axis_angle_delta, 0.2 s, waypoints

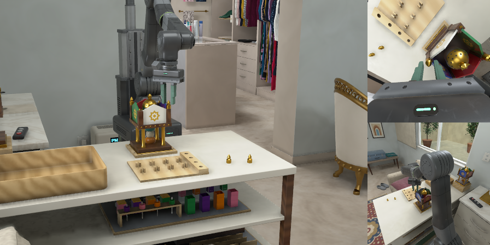R 531 -109 205, 0 0 -100, -77 -64 0, 26. Base. Camera 2105 -822 564, -87 43 -25, 44 90 0

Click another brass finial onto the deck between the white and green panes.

position: 0.0 0.1 -0.1; rotation: -0.91 0.29 -0.29 0.1
base: 0.0 0.0 0.0
